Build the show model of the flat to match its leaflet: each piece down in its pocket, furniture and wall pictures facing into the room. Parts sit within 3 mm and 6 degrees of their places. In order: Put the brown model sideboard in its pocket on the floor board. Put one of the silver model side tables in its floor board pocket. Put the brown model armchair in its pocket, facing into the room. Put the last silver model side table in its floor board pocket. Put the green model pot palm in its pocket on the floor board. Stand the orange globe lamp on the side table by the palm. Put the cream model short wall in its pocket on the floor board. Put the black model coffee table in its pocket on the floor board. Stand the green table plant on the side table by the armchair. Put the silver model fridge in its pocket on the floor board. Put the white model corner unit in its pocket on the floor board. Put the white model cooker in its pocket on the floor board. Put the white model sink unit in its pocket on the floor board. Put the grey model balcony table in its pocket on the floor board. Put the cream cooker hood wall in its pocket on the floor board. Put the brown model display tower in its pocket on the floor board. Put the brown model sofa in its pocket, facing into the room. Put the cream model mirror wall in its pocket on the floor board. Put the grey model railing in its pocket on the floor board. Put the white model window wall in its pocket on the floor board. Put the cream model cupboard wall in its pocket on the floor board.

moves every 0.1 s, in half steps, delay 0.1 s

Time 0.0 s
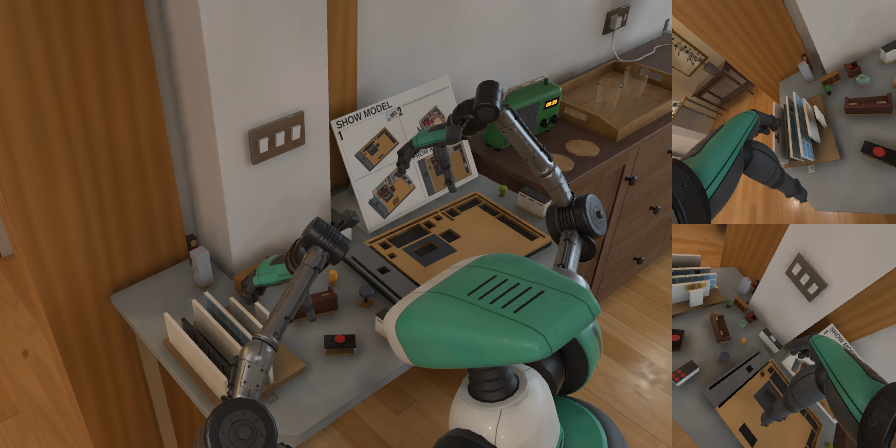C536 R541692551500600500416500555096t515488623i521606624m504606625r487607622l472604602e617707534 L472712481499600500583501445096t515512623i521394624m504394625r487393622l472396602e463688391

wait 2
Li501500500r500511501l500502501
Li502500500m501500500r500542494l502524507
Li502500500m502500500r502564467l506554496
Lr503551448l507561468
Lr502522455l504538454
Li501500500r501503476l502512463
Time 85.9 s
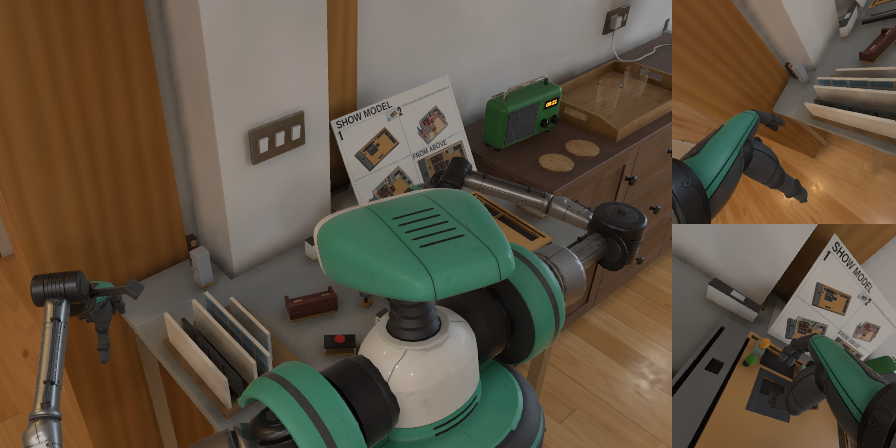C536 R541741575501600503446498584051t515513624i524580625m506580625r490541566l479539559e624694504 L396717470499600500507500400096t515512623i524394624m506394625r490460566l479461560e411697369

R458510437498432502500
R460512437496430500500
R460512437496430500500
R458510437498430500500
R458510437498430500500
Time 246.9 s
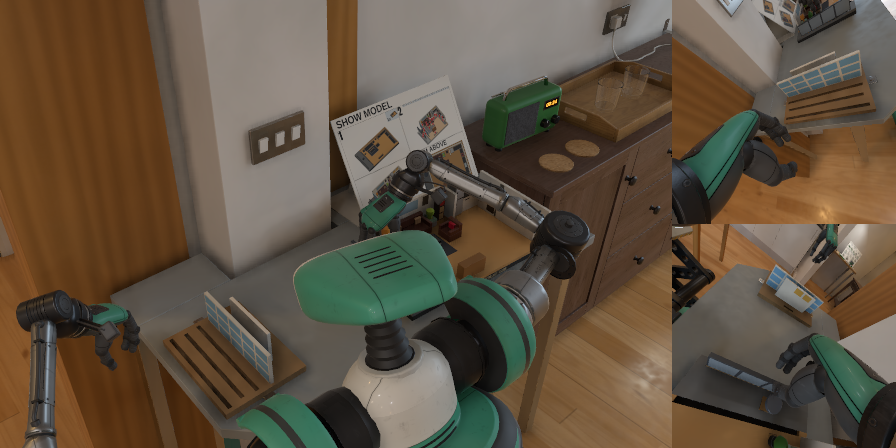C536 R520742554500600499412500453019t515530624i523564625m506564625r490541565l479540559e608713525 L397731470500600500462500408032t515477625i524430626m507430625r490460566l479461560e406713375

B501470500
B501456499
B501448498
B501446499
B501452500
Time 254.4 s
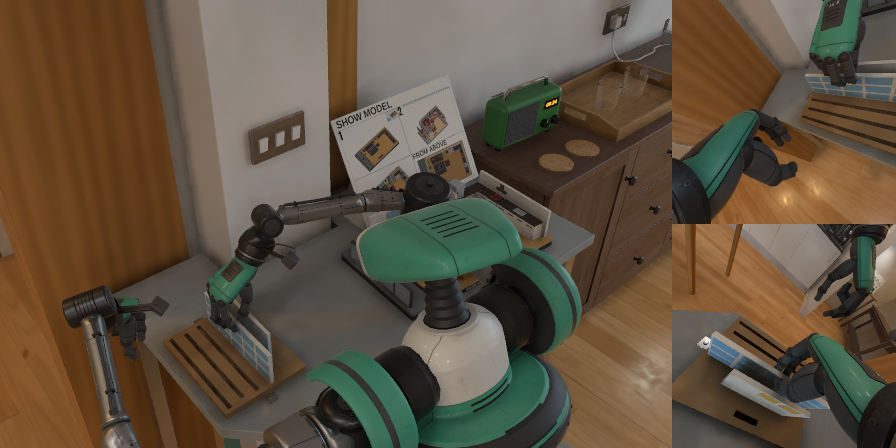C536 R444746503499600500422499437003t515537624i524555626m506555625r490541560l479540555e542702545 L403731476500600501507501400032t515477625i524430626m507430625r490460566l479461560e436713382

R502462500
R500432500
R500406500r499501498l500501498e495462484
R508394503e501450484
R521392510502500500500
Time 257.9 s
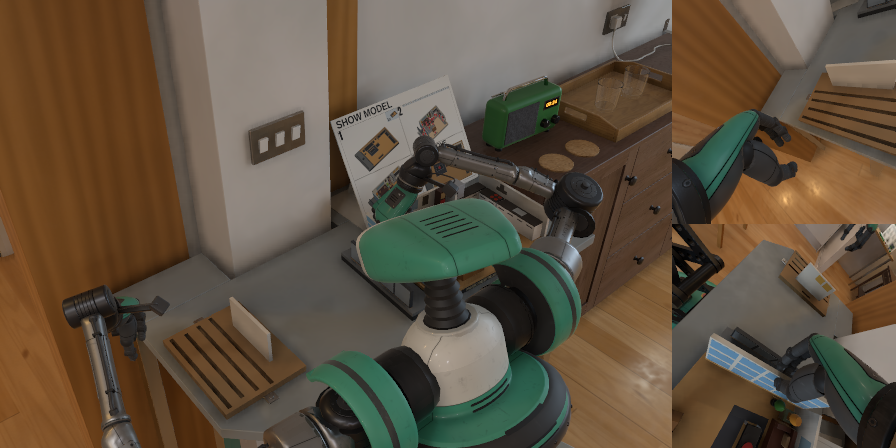C536 R530739558513597518417521448003t515537624i524555626m506556625r490542556l478541551e621708552 L403731476500600501507501400032t515477625i524430626m507430625r490460566l479461560e436713382

R496508502
R494504497
R494504495498500502500
R508502503491498513500
R523498514484498523500
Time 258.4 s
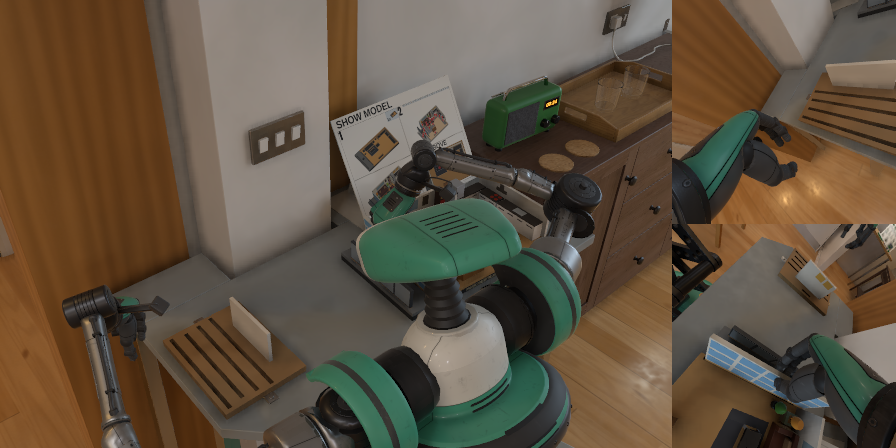C536 R529741558510598516417517447003t515537624i524555626m506556625r490542556l478541551e622709552 L402731476500600501507501400032t515477625i524430626m507430625r490460566l479461560e436713382

R530498519483498530500
R528500518484498525500
R517504509485498513500
R506508501488498501500
R498512502490500495500
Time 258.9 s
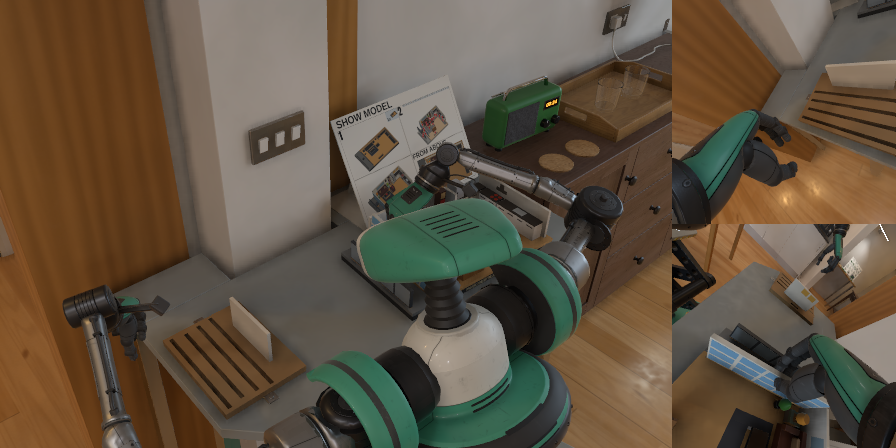C536 R534742561494600503416497445003t515537624i524555626m506556625r490542556l478541551e631712546 L403731476500600501507501400032t515477625i524430626m507430625r490460566l479461560e436713382

R495512506489500493500
R495510506
R496506504
hold
hold
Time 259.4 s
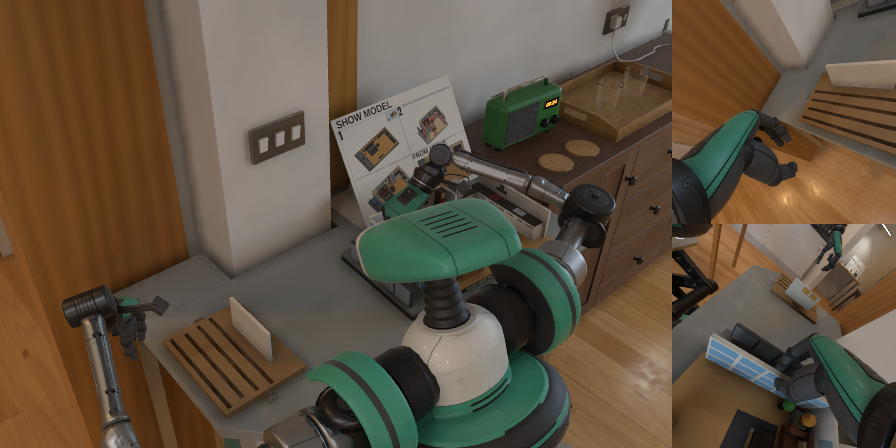C536 R533744562498600498416497445003t515537624i524555626m506556625r490542556l478541551e628713548 L403731476500600501507501400032t515477625i524430626m507430625r490460566l479461560e436713382

hold
R500502500t502510497i498494498m500495498r500501500
Rt501503499i499498499m500498499
Rt500499500i500501500m500501500r500499500
Rt500499500i501501500m500502500r500499500
R500500502t500499500i500502500m500502500
R500496500t500498500i500503500m500503500
R500482500t500494500i500508500m500506500r500500501l500499501
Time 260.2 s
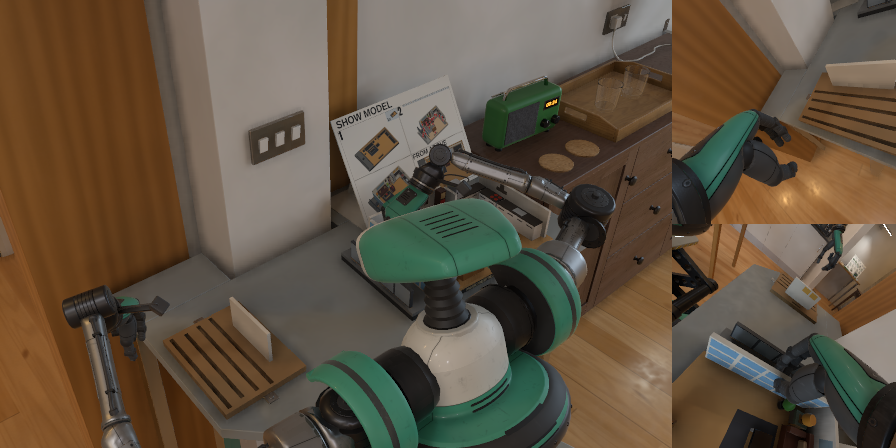C536 R533744563498600498416497445008t515534624i524557626m506558625r490542556l478541551e628713548 L403731476500600501507501400032t515477625i524430626m507430625r490460566l479461560e436713382

R500468500m500506500r500498503l501498503
R500456500t500497500i500505500r500499506l501498505e494484505
R502452498t500499500r500499504
R502466498r500500503
Rr500501504l500500502
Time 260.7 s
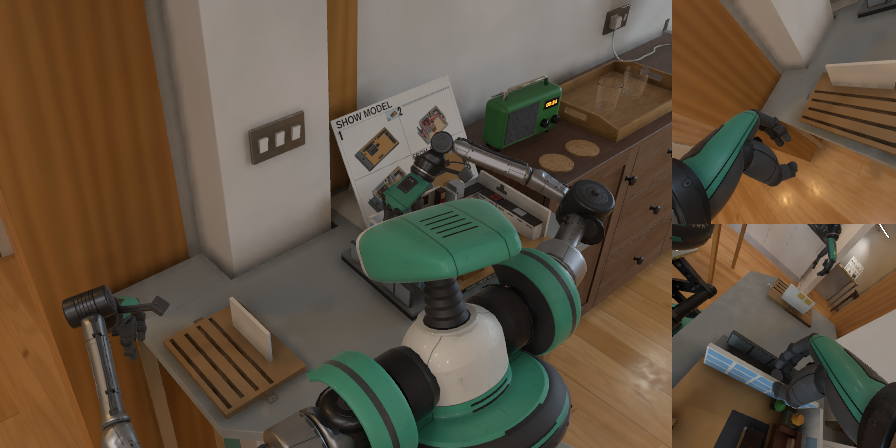C536 R533735562497600498416497445019t515530624i524564626m506564625r490540561l479539556e627710549 L403731476500600501507501400032t515477625i524430626m507430625r490460566l479461560e436713382

R500498500
Rr500500502l500500502
R496498498t500497500i500503500m500503500r500500502
R479500488l500500502
R460502473500498498500r500500501
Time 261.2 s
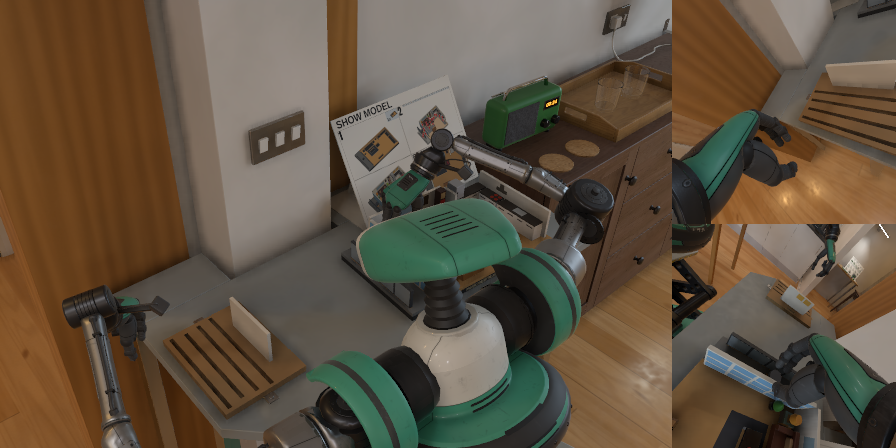C536 R532735562498600498416497446022t515528624i524566626m506566625r490540565l478539558e626710549 L403731476500600501507501400032t515477625i524430626m507430625r490460566l479461560e436713382

R436502457
R419502449502498498500
R411502442502496500500l501500500e438478527
R410502440502496500500
R410502440
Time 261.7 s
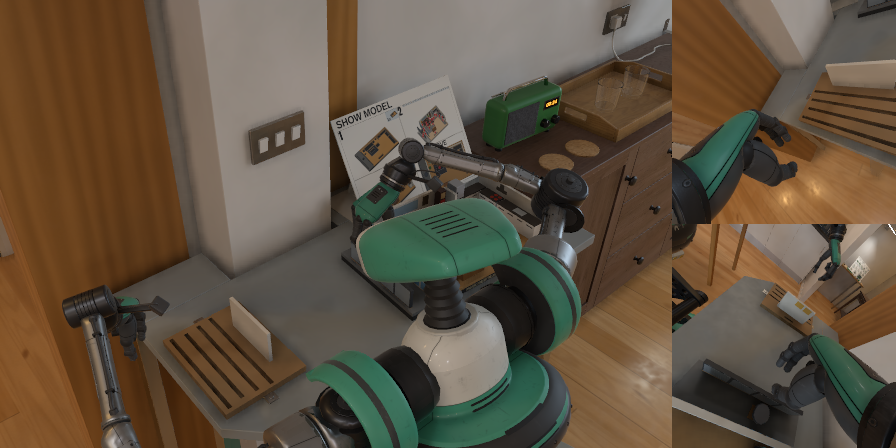C536 R514735550499600498418499443025t515527624i524567626m506567625r490541566l479539559e614707555 L403731476500600501507501400032t515477625i524430626m507430625r490460566l479461560e436713382

R408504440502498500500
R407502442502496500500e411476516
R406502440
R408502440502498500500
R410502440502496500500
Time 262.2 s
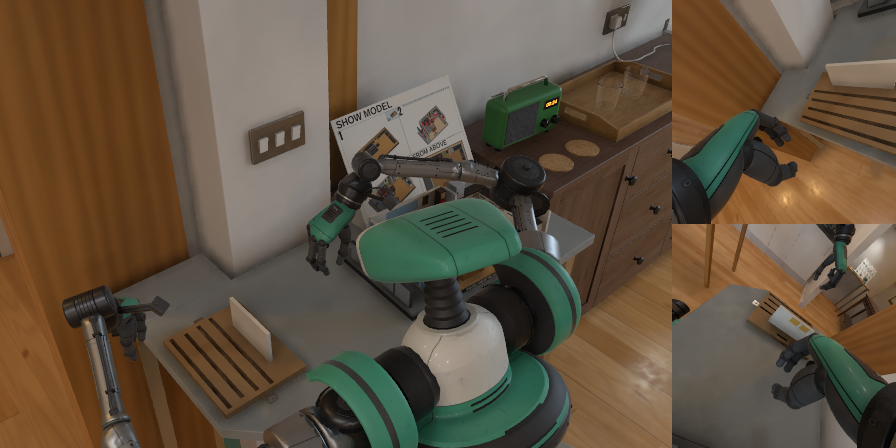C536 R488736533501600500419501441026t515527624i524567626m506567625r490541566l479539559e588701560 L403731476500600501507501400032t515477625i524430626m507430625r490460566l479461560e436713382

R409502442e405480490
R409504442502496502500e402480482
R409502442e404482476
R409502442502498500500e403492470
R415502445500498500500e409494466
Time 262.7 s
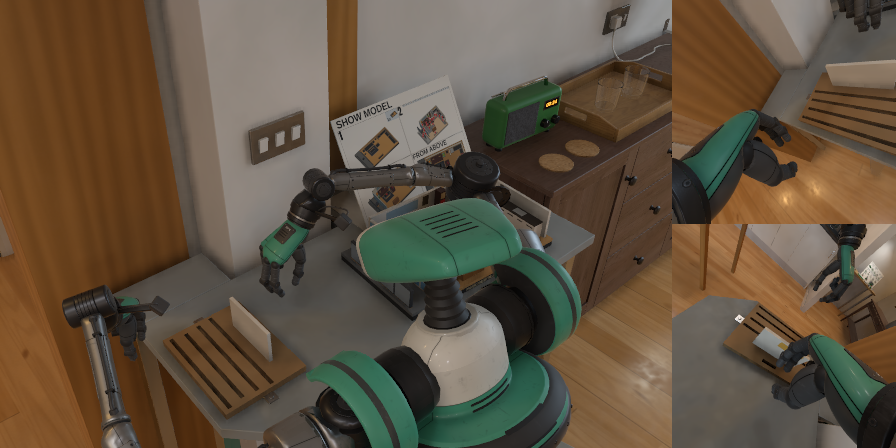C536 R465737518502600501421502438026t515527624i524567626m506567625r490541566l479539559e562697555 L403731476500600501507501400032t515477625i524430626m507430625r490460566l479461560e436714382

R421500449e418494463
R436504459502498502500e433498466
R451502470502498500500e449498470
R473498484
hold
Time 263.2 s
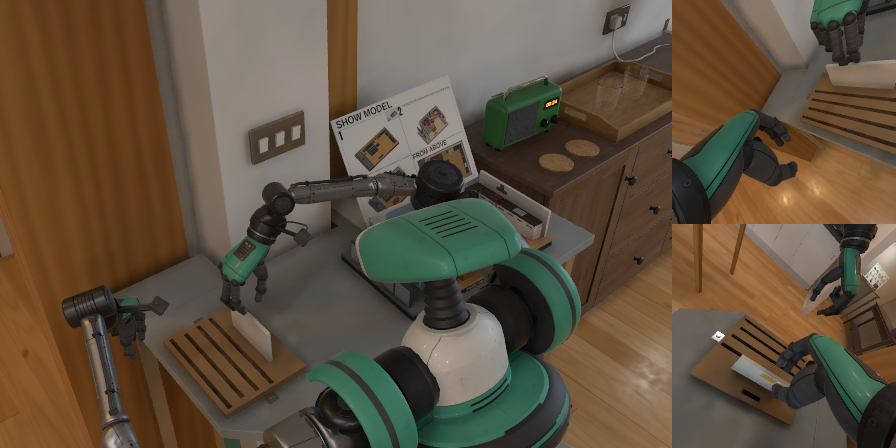C536 R450738508503600502423503437026t515527624i524567626m506567625r490541566l479539559e547696547 L403731476500600501507501400032t515477625i524430626m507430625r490460566l479461560e436713382

R500498500
R502498500500500502500
hold
R500502500t500502500i500496500m500497500
R500520500498500504500t500504500i500494500m500495500
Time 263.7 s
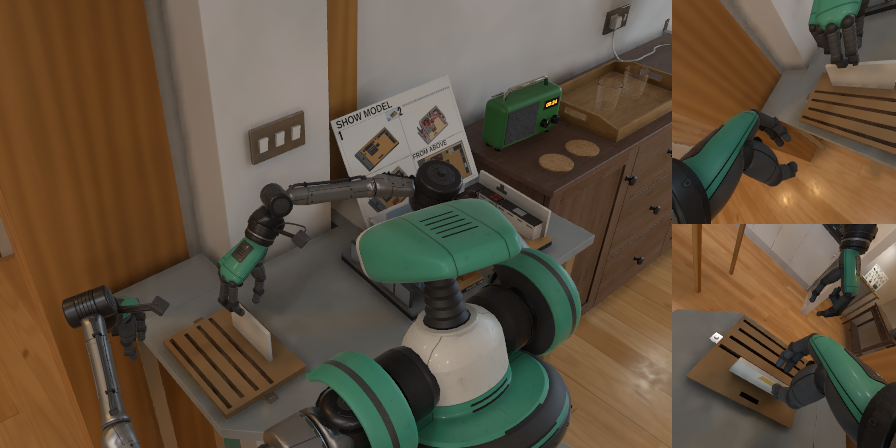C536 R450738508502600502423503437025t515527624i524567626m506567625r490541566l479539559e547696547 L403731476500600501507501400032t515477625i524430626m507430625r490460566l479461560e436713382

R502538502495500506500t500504500i500494500m500495500
R502544502t500504500i500494500m500495500
R502534502t500504500i500494500m500495500
R500520498i500494500m500495500
Rt500504500i500493499m500495500
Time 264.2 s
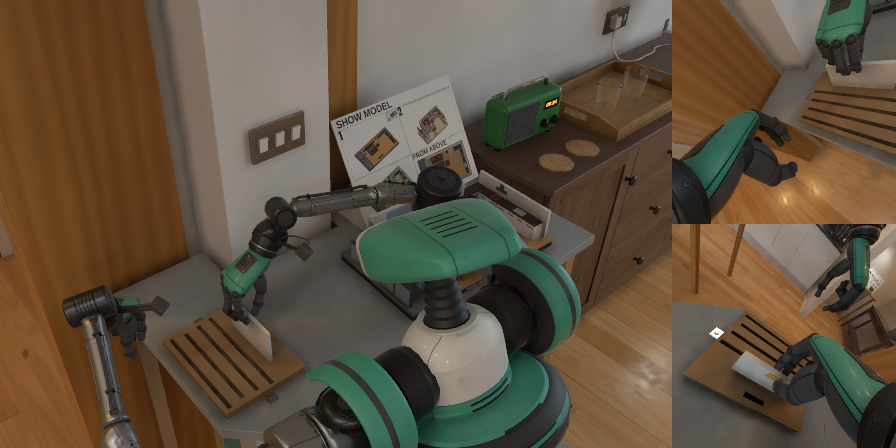C536 R450746508499600500423499437011t515532624i524558626m506559625r490541566l479539559e548701549 L403731476500600501507501400032t515477625i524430626m507430625r490460566l479461560e436713382

Rt500504500i500493499m500495500
Rt500499500i500498500m500495500
Rt500501500m500497500
Rt501507498i498497499m500499499r500500499
Rt501514496i498494498m500497498r500500497l500500498
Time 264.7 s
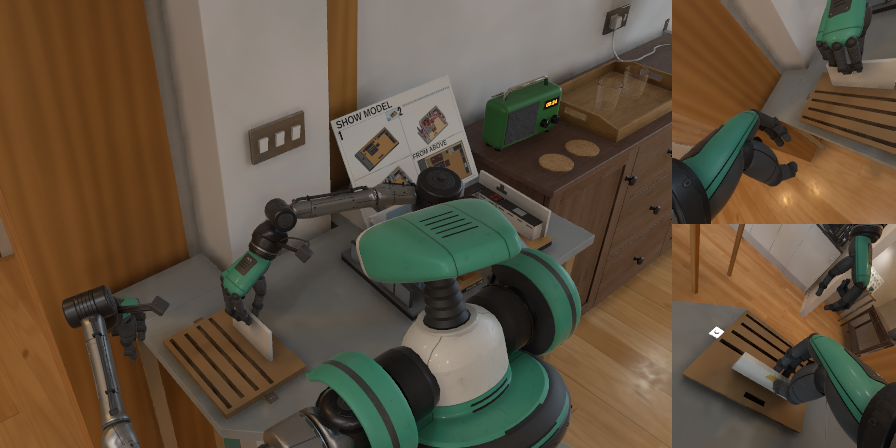C536 R450746508499600500423499437006t515532625i524554626m506553626r490541566l479539559e548701549 L403731476500600501507501400032t515477625i524430626m507430625r490460566l479461560e436713382

Rt502517495i498493497m500495497
R502496500t501515495r500500497l501500497
R502474502i498491496m499493496r500500497
R507448507500502500500l501501497
R520426520500508500500i498491497r500500497e522462502
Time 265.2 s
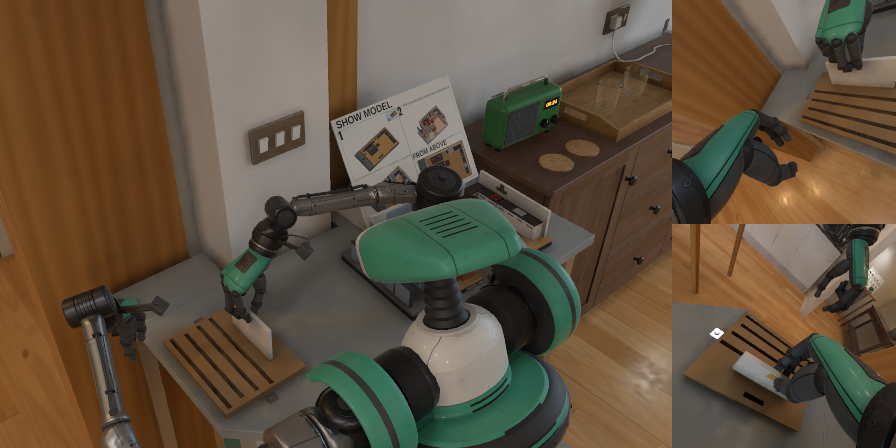C536 R450743508499600500423499437003t515535624i524553626m506554625r490540562l479539556e548701549 L403731476500600501507501400032t515477625i524430626m507430625r490460566l479461560e436713382

R537420537502514498500e543452508
R555430555502520496500r500501497l500500498e566462518
R568452570499526494500e577476525
R575462578500528496500e588480524
R577470580501528494500m500494497r500501498l500501498e586488521
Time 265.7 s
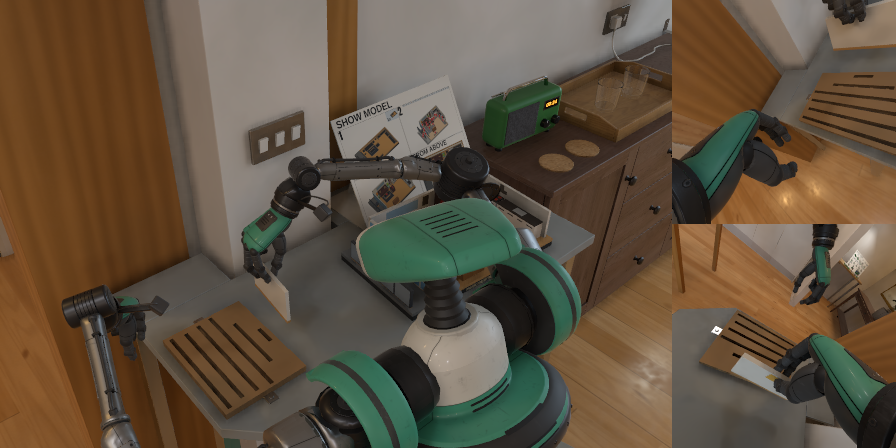C536 R462727521501600500413501450003t515535624i524553626m506554625r490541558l479540553e560692553 L403731476500600501507501400032t515477625i524430626m507430625r490460566l479461560e436713382

R577472580501528494500e584490515
R575472580499528494500e581490509
R577474580499528494500r499501499l500501499
R577474580499528494500
R577478580499528492500
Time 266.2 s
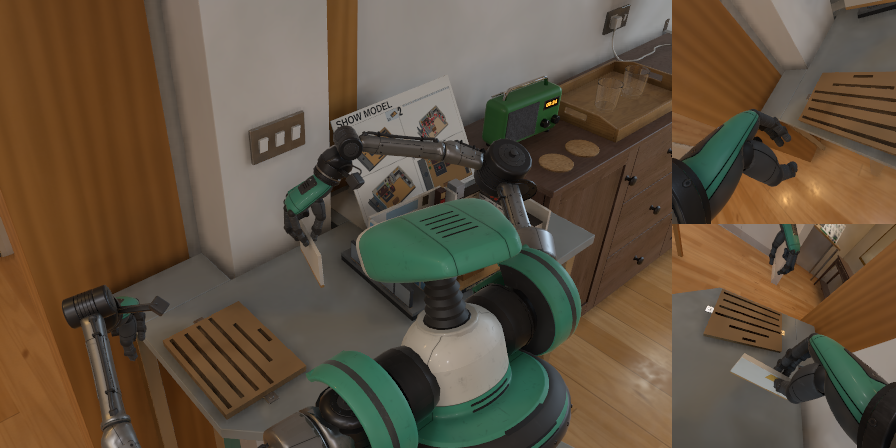C536 R482720542505600499404505473003t515535624i524553626m506554625r490542556l478541551e582689556 L403731476500600501507501400032t515477625i524430626m507430625r490460566l479461560e436713382

R575478580499530492500e562502497
R577478580499530494500e564500492
R577478580499528494500e557500491
R577480582499528494500
R577482582497528494500
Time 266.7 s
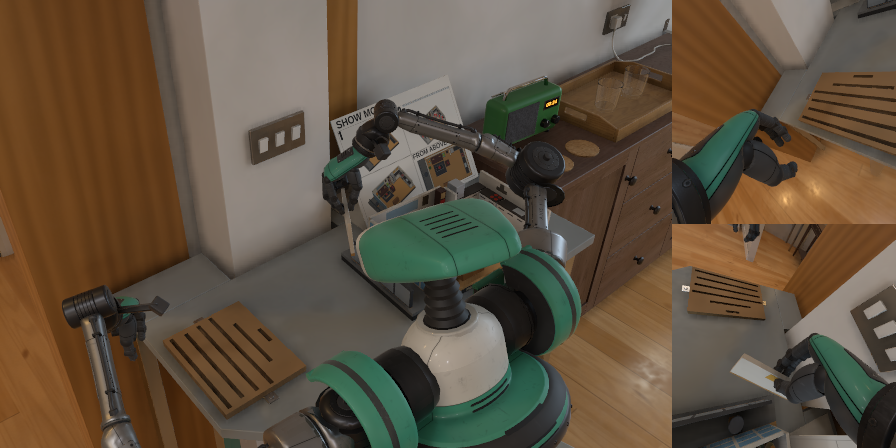C536 R502715563509599496400509499003t515535624i524553626m506554625r490543556l478542551e599691556 L403731476500600501507501400032t515477625i524430626m507430625r490460566l479461560e436713382

R577484582497530494500
R577484582497528494500
R579484581499528494500e533502489
R579484581497528494500e527500490
R579486581497530494500e521502492
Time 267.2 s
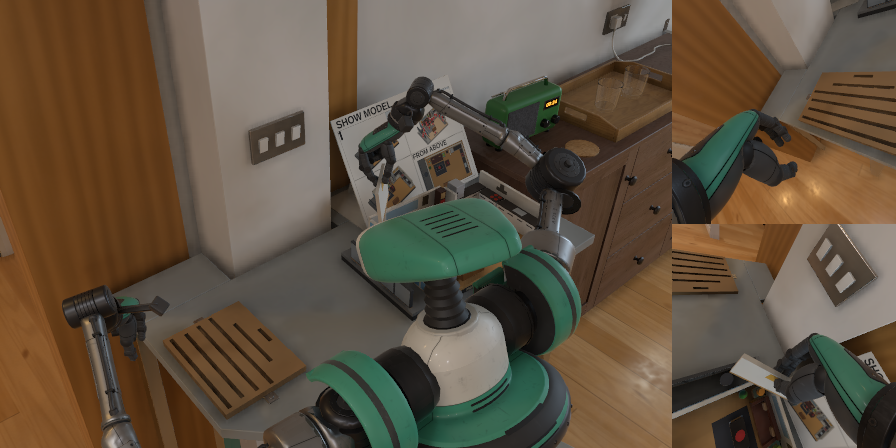C536 R522711584512599491404514524003t515535624i524553626m506554625r490543556l478542551e609693554 L403731476500600501507501400032t515477625i524430626m507430625r490460566l479461560e436713382

R577488582498530496500e514504497
R577490582498530496500e512498495
R579490581498528496500
R579490581498528496500
R577492582498528496500
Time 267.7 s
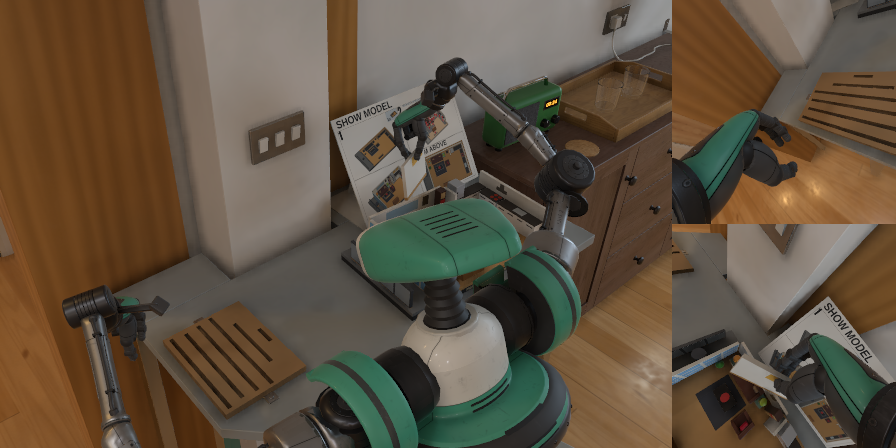C536 R542708605512598485414518547003t515535624i524553626m506554625r490543556l478542551e614694552 L403731476500600501507501400032t515477625i524430626m507430625r490460566l479461560e436713382

R578494584496530496500
R578496584496530496500
R580496583498530496500e464478507
R575498578498528496500
R557502559498520496500
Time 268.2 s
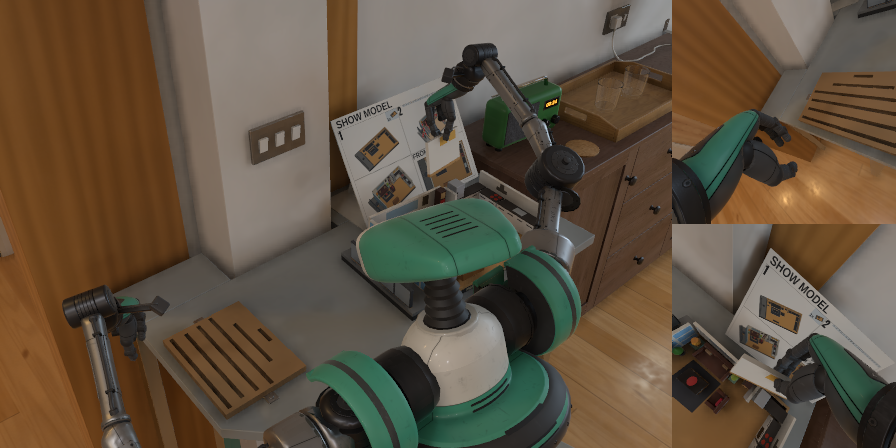C536 R564707628509597477431522569003t514535624i524553626m506554625r490543556l478542551e606690554 L403731476500600501507501400032t515477625i524430626m507430625r490460566l479461560e436713382

R538510541500514496500
R527512532500510498500
R527512532500510498500
R527514530500510498500
R522532524500508498500
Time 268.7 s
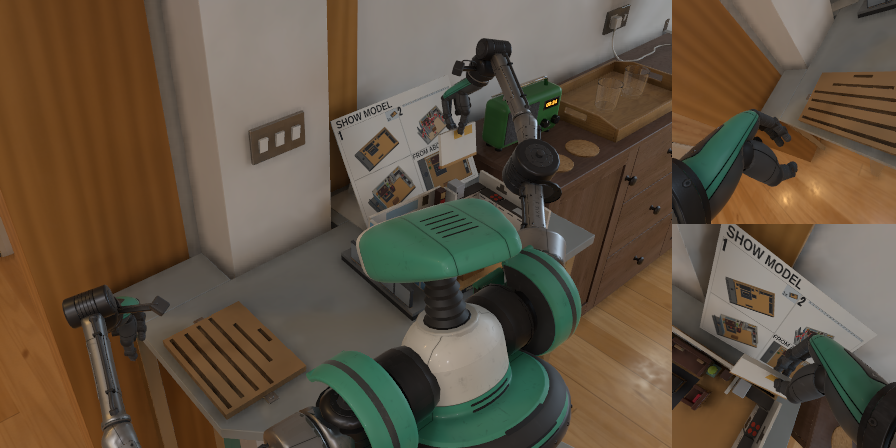C536 R573710637508596475439525575003t514535624i524553626m506554625r490543556l478542551e596689556 L403731476500600501507501400032t515477625i524430626m507430625r490460566l479461560e436713382

R516554519500506500500
R515568515500506500500
R513576509t503514495
R504580504
R500572500
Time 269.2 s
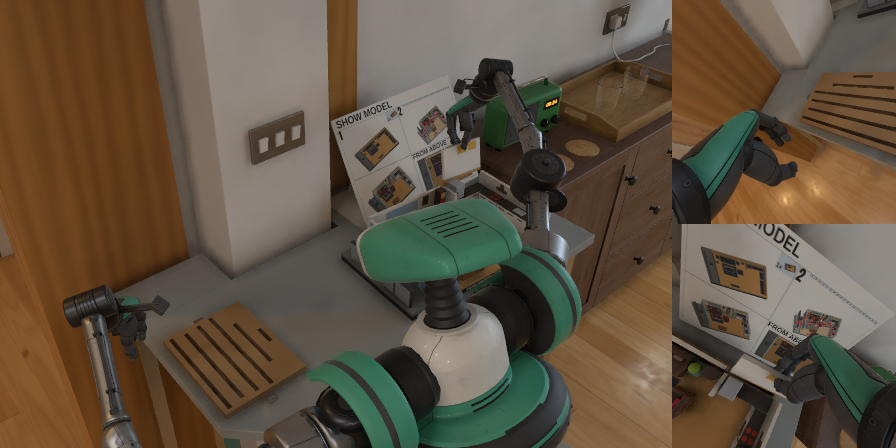C536 R576726640507596474443525578003t515535624i524553626m506554625r490543556l478542551e601696557 L403731476500600501507501400032t515477625i524430626m507430625r490460566l479461560e436713382

R498556498e534522497
R500532498e520510498
Re508502499
hold
hold
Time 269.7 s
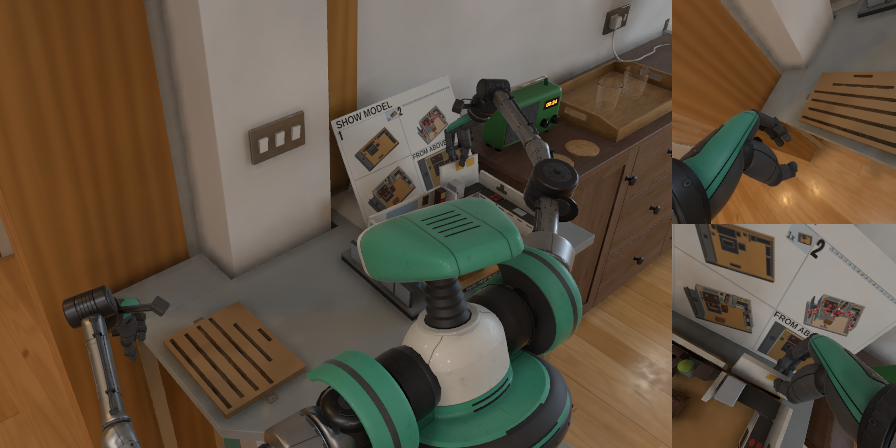C536 R576736640507596474443525578003t515535624i524553626m506554625r490543556l478542551e609701556 L403731476500600501507501400032t515477625i524430626m507430625r490460566l479461560e437713382

R500514500502504502500
R500528498502508504500
R503528490502506504500
R503516484
R501508486
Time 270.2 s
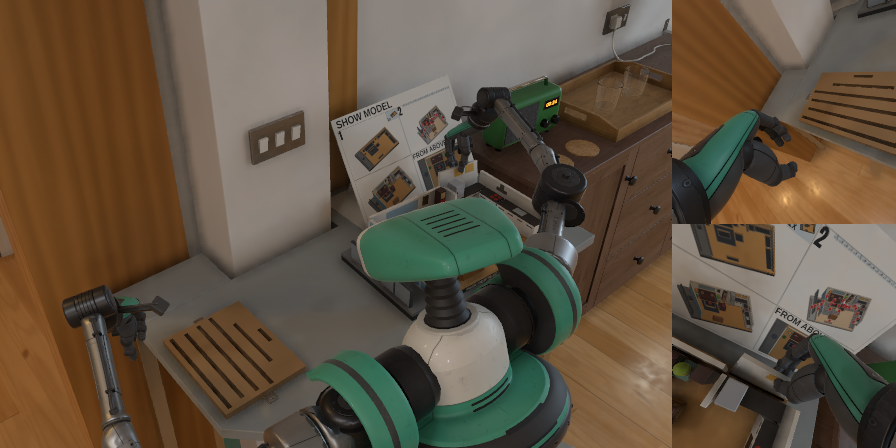C536 R576740639504597475445523580003t515535624i524553626m506554625r490543556l478542551e614704555 L403731476500600501507501400032t515477625i524430626m507430625r490460566l479461560e437713382

R498506496
R496506504
R497504506502500502500
R505500494511502509500
R516498479523504516500
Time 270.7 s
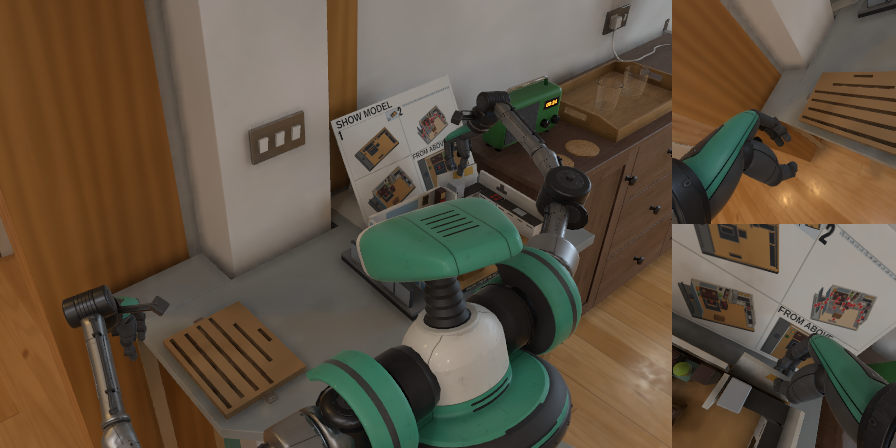C536 R575742639503597477444521580003t515535624i524553626m506554625r490543556l478542551e616705554 L403731476500600501507501400032t515477625i524430626m507430625r490460566l479461560e437713382

R523498470528504520500
R520498472526502518500
R511502485519502506500
R502506496512500497500
R496508496507500489500
